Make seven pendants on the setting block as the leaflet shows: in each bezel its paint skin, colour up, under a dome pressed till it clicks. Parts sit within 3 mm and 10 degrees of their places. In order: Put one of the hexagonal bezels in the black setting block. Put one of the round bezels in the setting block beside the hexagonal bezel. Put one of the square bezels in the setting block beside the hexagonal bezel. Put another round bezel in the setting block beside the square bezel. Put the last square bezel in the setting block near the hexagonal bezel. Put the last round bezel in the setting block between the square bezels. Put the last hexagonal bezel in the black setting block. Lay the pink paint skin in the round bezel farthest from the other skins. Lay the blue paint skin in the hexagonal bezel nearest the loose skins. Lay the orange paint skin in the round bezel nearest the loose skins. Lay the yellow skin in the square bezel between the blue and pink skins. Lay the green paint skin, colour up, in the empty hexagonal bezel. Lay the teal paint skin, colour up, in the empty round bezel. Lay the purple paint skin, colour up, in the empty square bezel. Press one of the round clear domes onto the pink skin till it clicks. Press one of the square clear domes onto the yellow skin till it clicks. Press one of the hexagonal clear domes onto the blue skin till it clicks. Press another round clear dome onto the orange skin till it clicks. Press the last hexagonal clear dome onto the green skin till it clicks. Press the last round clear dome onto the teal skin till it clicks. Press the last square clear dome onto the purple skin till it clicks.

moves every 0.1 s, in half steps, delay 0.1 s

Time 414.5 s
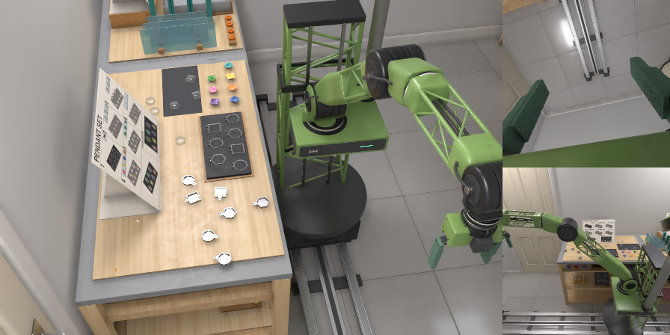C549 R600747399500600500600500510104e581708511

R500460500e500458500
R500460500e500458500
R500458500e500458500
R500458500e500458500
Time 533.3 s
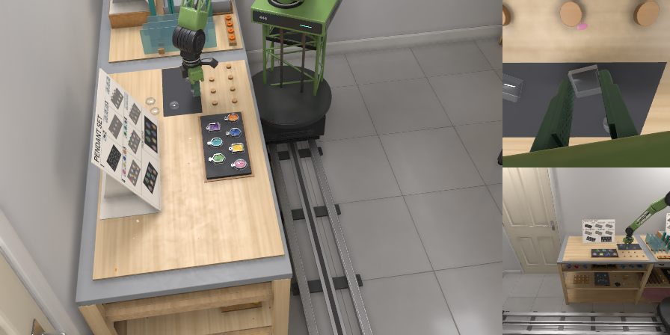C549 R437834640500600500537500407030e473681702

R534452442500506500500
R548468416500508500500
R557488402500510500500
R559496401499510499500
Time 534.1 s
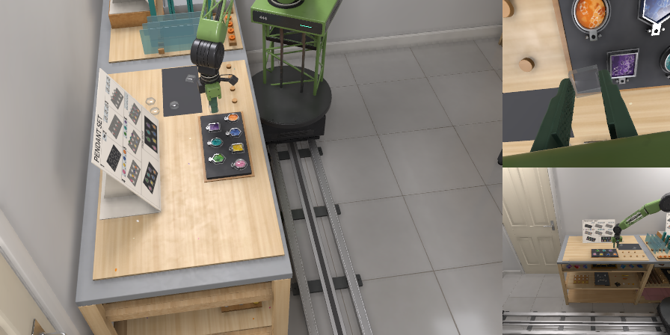C549 R458824602500600501524501403030e488687688

R559502401497510500500
R559504401500508500500
R557510402500508500500
R552516412497510500500
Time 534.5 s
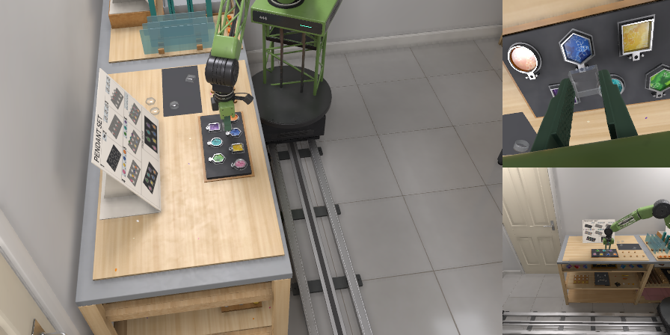C549 R470825580500600501517501402030e495698675

R540514434497508500500
R523510457
R511504479500502500500
hold
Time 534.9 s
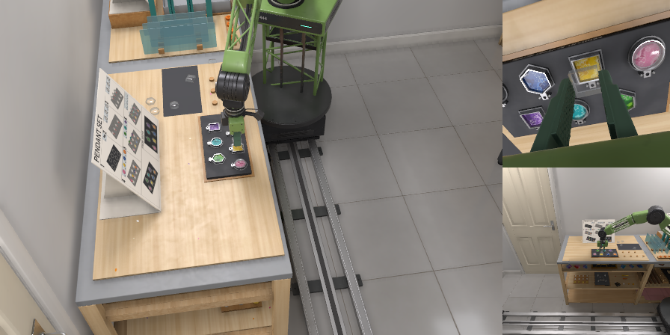C549 R477828566500600500513500401030e500709666

hold
hold
hold
hold
R500514500
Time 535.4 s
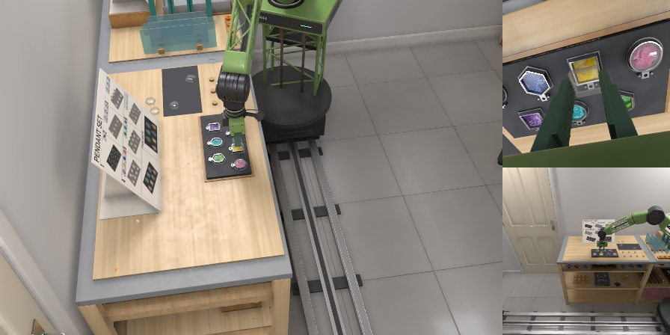C549 R477827566500600500512500401030e500709665

R499526499
R499528499
R500520500
R500512500
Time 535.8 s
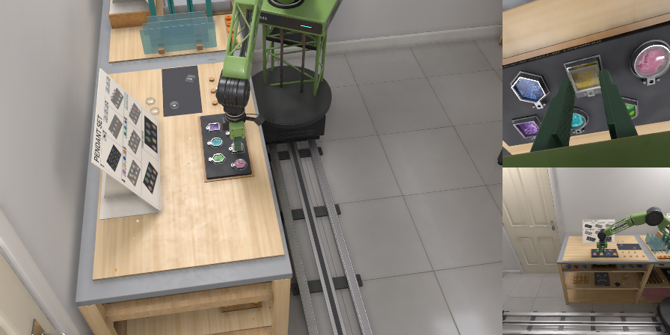C549 R477832566500600501512501401030e500712664

R500510500
hold
hold
R500514500
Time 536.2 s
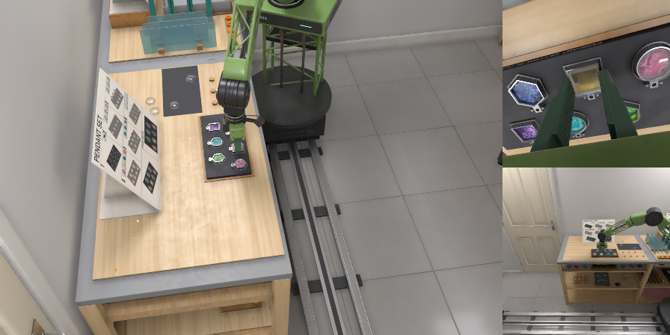C549 R477834566500600500512500401030e500712663

R500524500
R500530500
R500534500
R500536500
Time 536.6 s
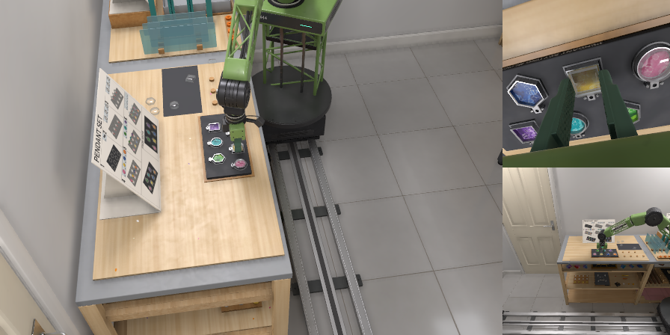C549 R477834566500600500512500401030e500713663

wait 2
R500518500
R500504500500500500510
R500500500500500500506
hold
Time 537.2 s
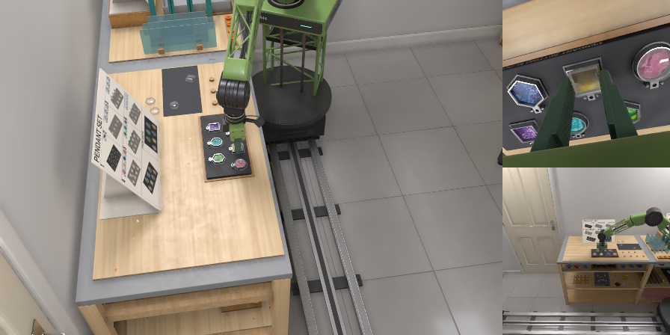C549 R477834566500600500512500401032e500713663

hold
hold
hold
R500486500
R497472503500500500513
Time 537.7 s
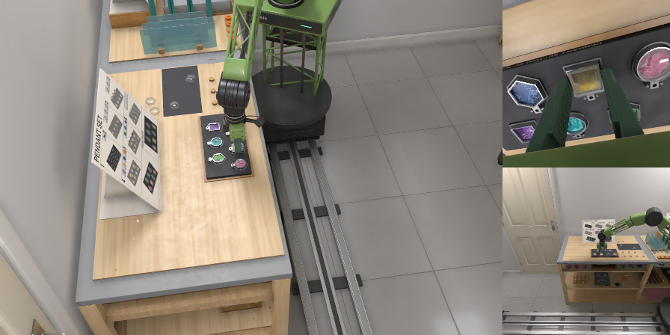C549 R477834566500600500512500401036e500713663

R481460515
R462458529500498500500
R438470548500496500500
R421486558500494500500
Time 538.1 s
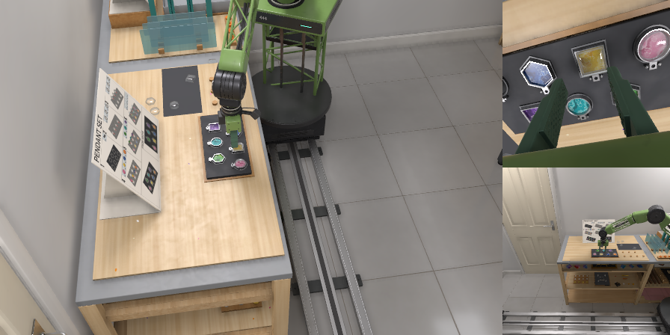C549 R473826570500600500513500401049e498707668

R412496564500494500500
R412500566501494499500
R412500566500494500500
R410502565500494500500
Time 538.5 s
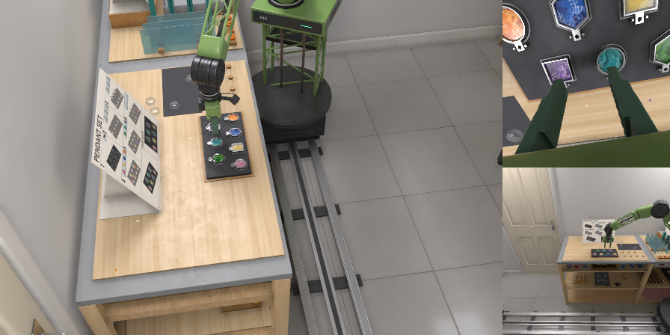C549 R455824584500600500517500402049e487700676

R413498565500494500500
R412500566500494500500
R412500566501494501500
R412500564501494501500
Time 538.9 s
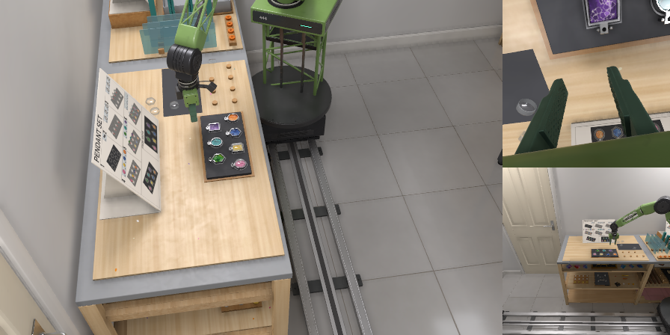C549 R436824599500600499522499402049e476695685

R412500564500494500500
R412500566501496499500
R412504566500496500500
R413510565501494501500
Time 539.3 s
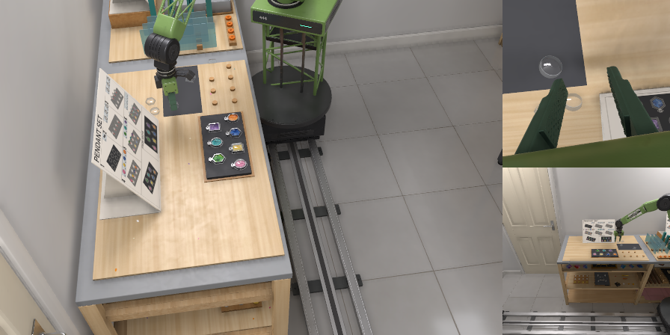C549 R416824615501600500526500403049e465692694

R416520562501494501500
R424528556500494500500
R443526541500496500500
R465518527
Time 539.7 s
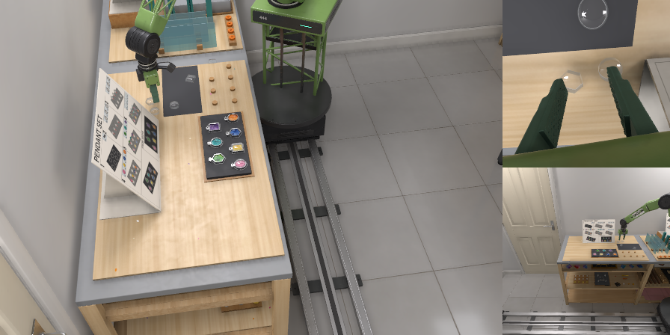C549 R399828629500600500531500405049e453693701

R484508512
hold
hold
hold
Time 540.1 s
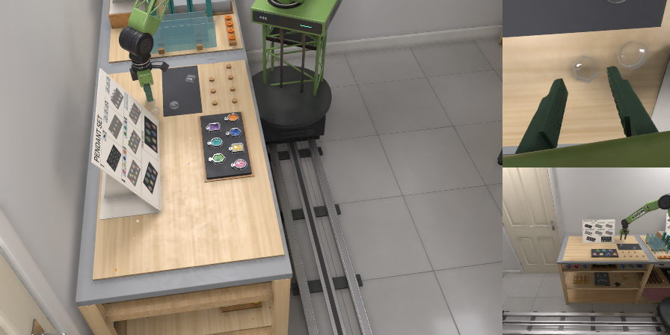C549 R394831633500600500531500405049e450694702

R503518500
R503536500500502500500
R500536500
R500524500500502500500
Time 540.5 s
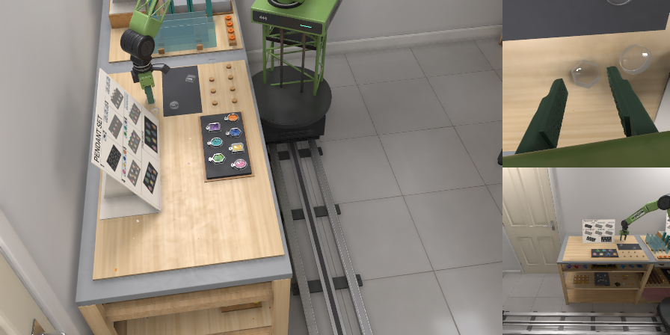C549 R394835633500600500531500405049e449696701

R500514500
hold
hold
R500498500500500500481
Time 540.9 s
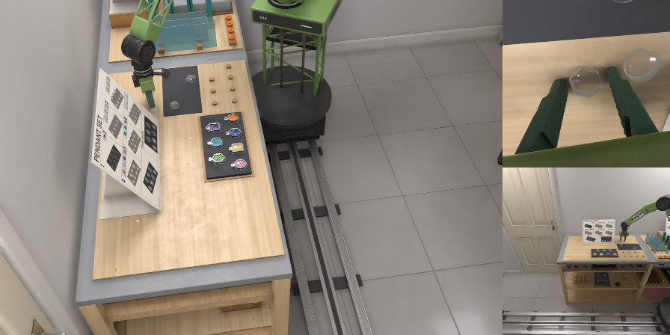C549 R394838633500600500530500405049e448698700

hold
hold
hold
hold
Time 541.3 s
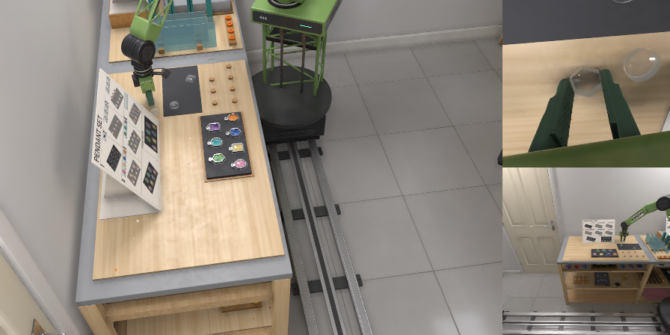C549 R394838633500600500530500405032e448698700

hold
R500486500
R501470499500502500492
R513452494
R529446484500502500500
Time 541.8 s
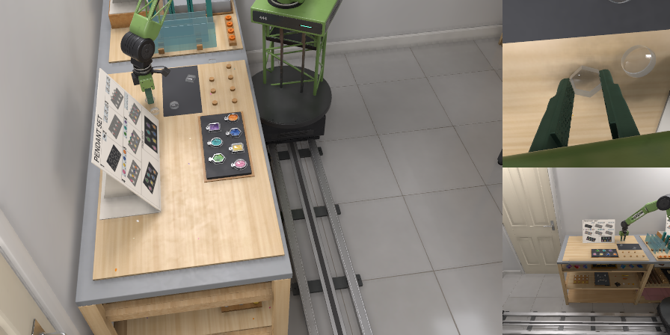C549 R394835633500600500529500404032e449696701

R558452469500504500500
R583468455500504500500
R595486447500504500504
R597494447500506500500
